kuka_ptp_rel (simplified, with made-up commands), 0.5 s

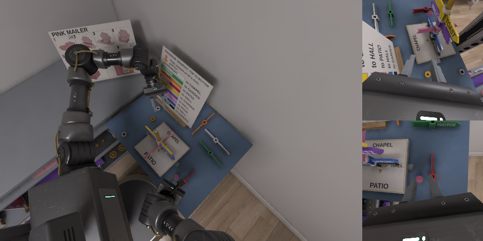R joints 124 -13 -115 136 -54 -29 19, 376 43 101, 43 32 -84, 59 -81 0, 31. L joints 126 73 -128 100 -66 51 -151, 428 408 157, -7 -70 -71, -99 10 1, 39. Torso joints 601. Base. Camera 361 0 961, 16 35 -92, 92 -39 2

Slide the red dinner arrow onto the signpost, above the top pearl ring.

R: PTP_REL {A1 -5.67, A2 -3.06, A3 -2.15, A4 0.31, A5 -8.08, A6 -1.18, A7 14.11}
R: GRIP(28.0)
L: PTP_REL {A1 -0.07, A2 0.08, A3 -0.02, A4 0.06, A5 0.08, A6 -0.08, A7 -0.04}
SET_torso({t1 1.0})
